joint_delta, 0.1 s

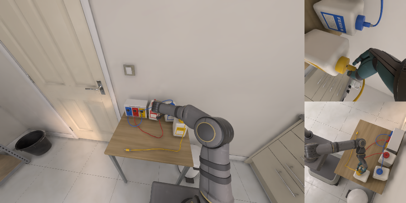R joints 6 38 43 91 94 -91 -125, 524 29 193, -21 -79 -58, 97 -26 0, 12, tips 13 22 104, 13 57 105, 5 37 57. Torso joints 514. Base. Camera 25 170 699, 78 10 -62, 13 -99 0

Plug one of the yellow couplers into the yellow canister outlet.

R510495507487524501531498t500501500i500499500m500498504 B500500500
